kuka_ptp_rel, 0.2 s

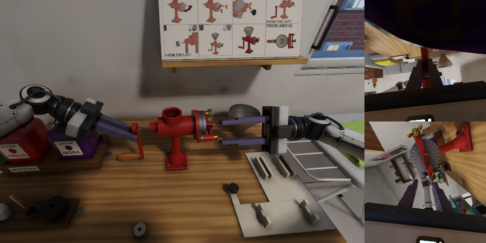R joints 54 63 -64 87 -12 67 -158, 470 -157 188, 2 100 0, -50 1 -86, 42. L joints 72 45 -69 74 -50 71 -72, 546 109 133, -2 -85 -53, 100 -2 0, 17. Torso joints 355. Base. Head -6 38. Camera 156 -9 479, 79 -8 -61, -10 -100 0

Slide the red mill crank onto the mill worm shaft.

R: PTP_REL {A1 0.56, A2 -0.08, A3 0.18, A4 -0.15, A5 -0.11, A6 0.12, A7 0.72}
R: GRIP(41.7)
L: PTP_REL {A1 0.00, A2 0.03, A3 0.00, A4 0.08, A5 -0.01, A6 -0.04, A7 0.03}
L: GRIP(0.0)
